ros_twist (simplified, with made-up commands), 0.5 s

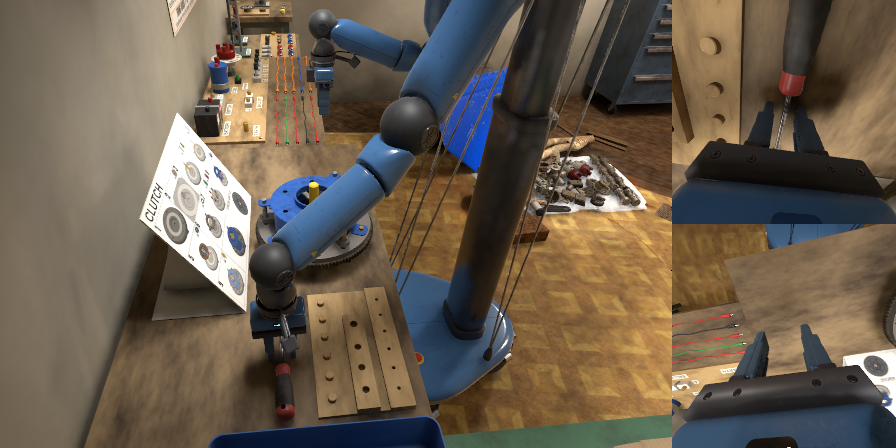R 360 -239 191, 0 0 -100, 0 100 0, 46. L 497 466 17, 0 0 -100, 100 4 0, 30. Base. Camera 458 990 742, -9 -78 -63, -99 10 1

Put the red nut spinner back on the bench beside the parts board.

right_twist: {linear: {x: 0.000, y: 0.000, z: 0.000}, angular: {x: 0.00, y: 0.00, z: 0.00}}
right_gripper: {position: 0.046}
left_twist: {linear: {x: -0.002, y: -0.001, z: 0.146}, angular: {x: 0.00, y: 0.00, z: 0.00}}
left_gripper: {position: 0.030}
cmd_vel: {linear: {x: 0.000, y: 0.000}, angular: {z: 0.000}}
